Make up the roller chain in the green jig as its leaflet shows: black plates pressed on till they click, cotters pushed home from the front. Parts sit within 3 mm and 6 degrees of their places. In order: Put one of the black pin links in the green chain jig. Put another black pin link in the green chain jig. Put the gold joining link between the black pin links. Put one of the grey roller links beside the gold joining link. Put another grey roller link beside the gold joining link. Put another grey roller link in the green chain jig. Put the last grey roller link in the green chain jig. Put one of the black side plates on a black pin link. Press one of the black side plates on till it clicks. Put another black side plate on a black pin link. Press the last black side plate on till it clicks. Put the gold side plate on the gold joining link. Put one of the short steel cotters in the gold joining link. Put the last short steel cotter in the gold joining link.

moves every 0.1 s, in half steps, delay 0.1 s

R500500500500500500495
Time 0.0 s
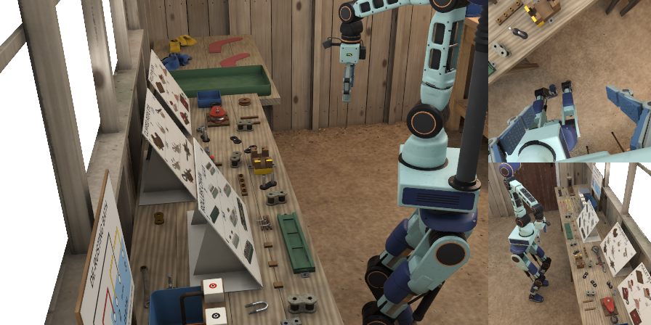C527 R583673714500600500525500597138e637578649

R493508510
R477522526500498500486
R461540548500496500500
R447554566500494500486
R439562576500494500500
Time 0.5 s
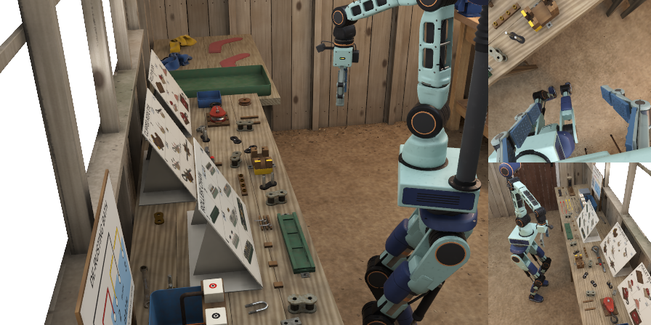C527 R575680723501600500522500598118e624578657

R436564579501494502485
R436564579501492502500
R436564579501492502485
R434566580501494502500
R434566580502494503486
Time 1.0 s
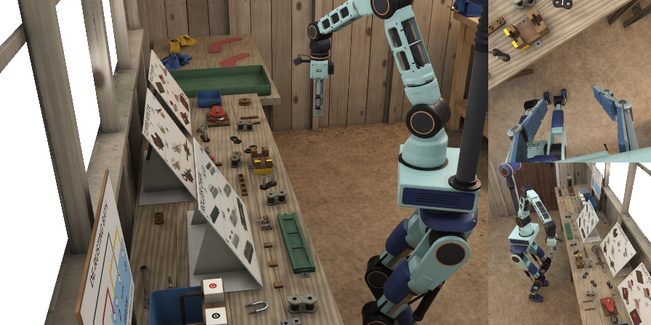C527 R559698745501600499516501599094e598589677

R434564580502494503500
R434562580502492503486
R436562579503494500500
R438562577503494500492
R447552566502494503500
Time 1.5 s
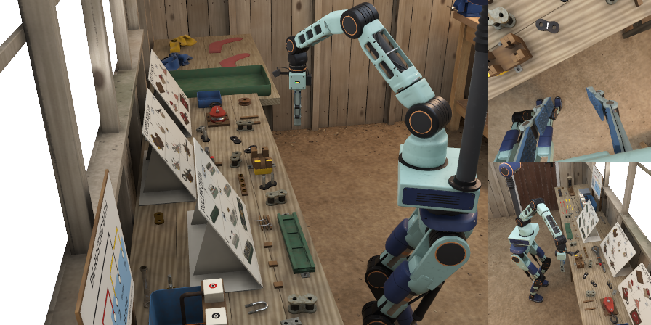C527 R542715766502600499510501600070e582610697

R459540549
R477522529502498503500
hold
hold
hold
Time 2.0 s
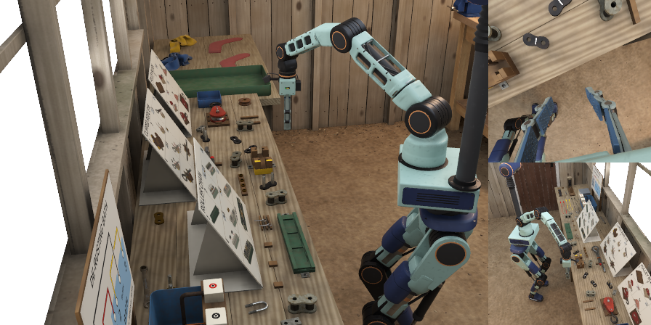C527 R536721773500600500507500600070e579618703

hold
hold
B503497502
B507493506
B511487511
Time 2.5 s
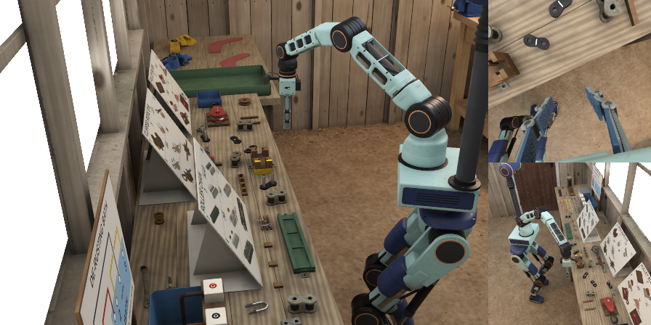C527 R534721773500600500507500600070e578618704

B516483515
B520478518
B524475521
B527471524
B529469526
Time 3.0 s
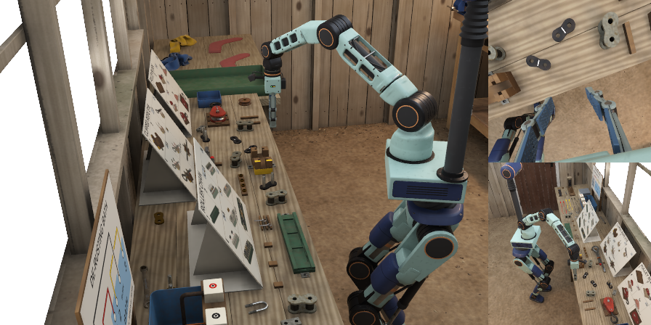C527 R517721780500600500499500600070e565618714

B532467528
B534465530
B535463532
B534464531
B534464531
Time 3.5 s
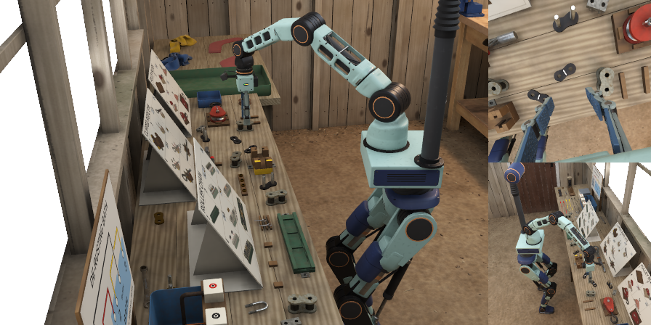C527 R489721788500600500488500599070e545618727

B533465529
B532467528
B530469527
B526472524
B523476521
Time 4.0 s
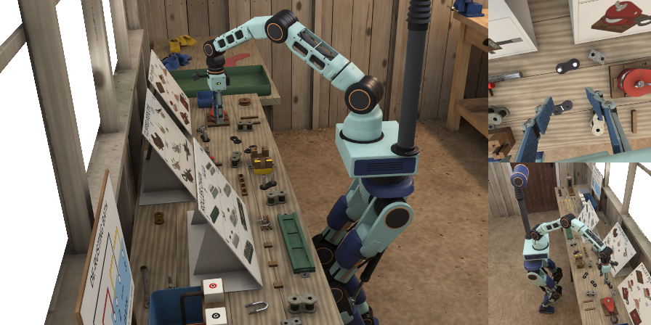C527 R463721792500600500478500598070e525618738

B519480517
B515483514
B511488510
B507493506
hold
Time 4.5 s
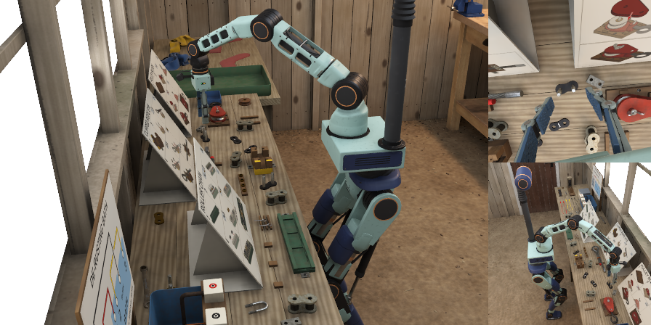C527 R451721794500600500473500596070e515618742

hold
hold
hold
hold
R498510497
R498520494
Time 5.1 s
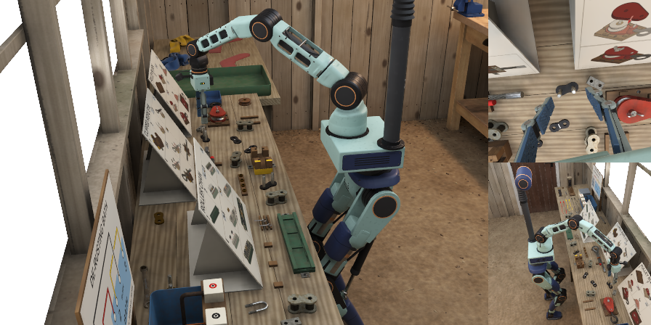C527 R451721793500600500473500596070e515618742

R498516494
hold
hold
hold
R505518496500498500500
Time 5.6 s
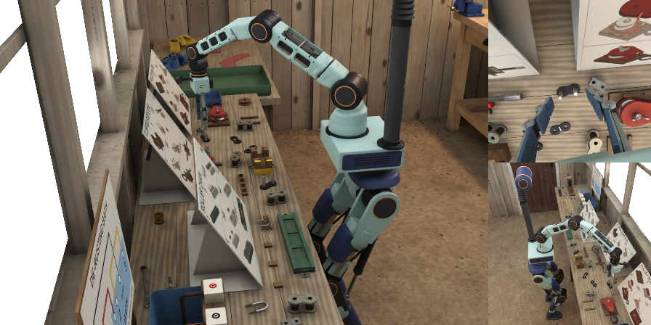C527 R451724793500600500473500596070e514619742

R513534493
R511542495
R503536498
R502530499
R500518500
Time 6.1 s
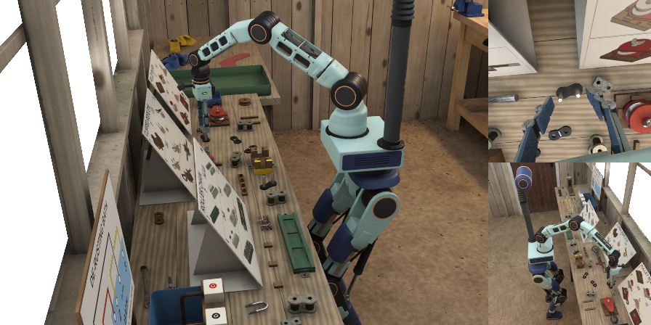C527 R452732792500600500472500596070e513621743

R500508500
hold
hold
R500498500500500500470
R500500500
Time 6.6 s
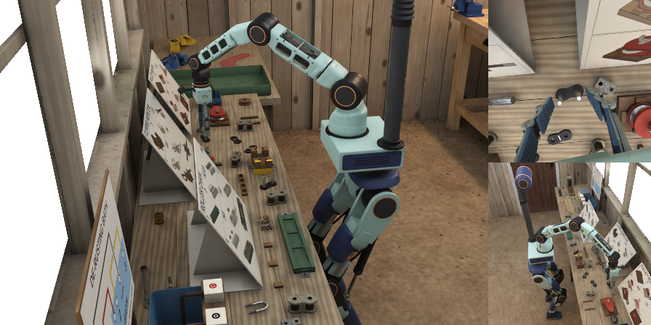C527 R452734792500600500472500596070e513622743

hold
hold
hold
hold
R500500500500500500491
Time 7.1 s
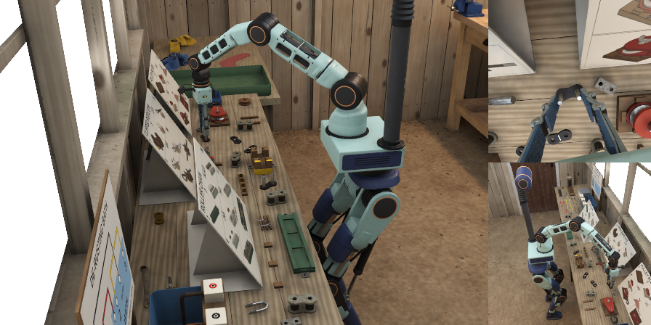C527 R452734792500600500472500596048e513622743

hold
hold
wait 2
R500472500
R500442500
R510412500
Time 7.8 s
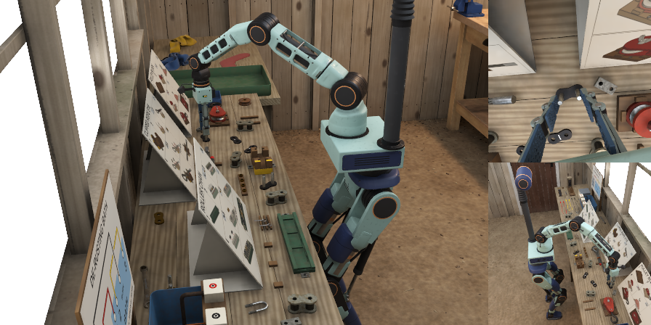C527 R452730792500600500472500596048e514619742

R524404502
R559424507
R589456510
R584482511500500500500
R561494505
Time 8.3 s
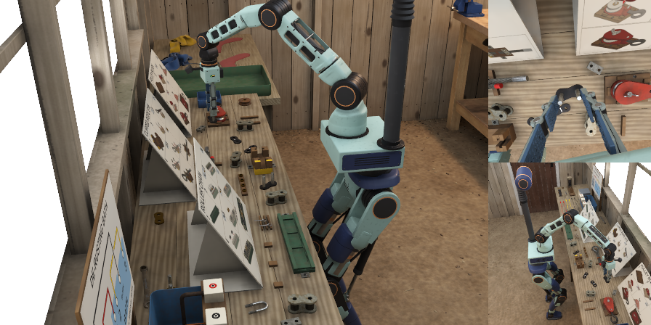C527 R466712793499600500473500596048e527603739

R531500502
R511500502
hold
hold
hold
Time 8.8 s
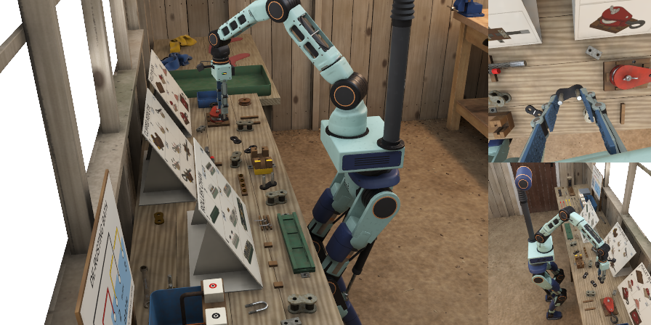C527 R472712794500600500473500596048e529602739

B499502500
B499506500
B498511500
B498515500
B497518500
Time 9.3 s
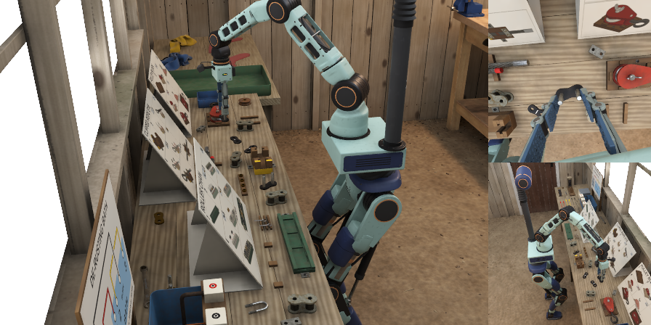C527 R473712790500600500473500596048e530602735

B497522500
B496525500
B495528500
B495531500
B495534500
